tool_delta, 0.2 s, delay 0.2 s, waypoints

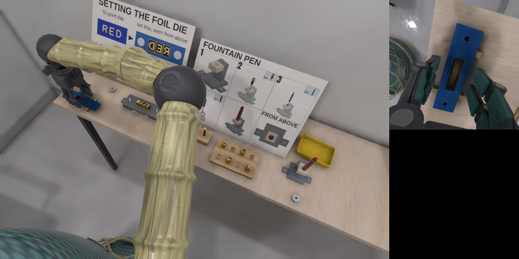R -406 764 586, 0 100 -1, 46 1 89, 54. Base. Camera 801, 4 86 51, 100 -5 0

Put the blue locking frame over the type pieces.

R500500506500500500500
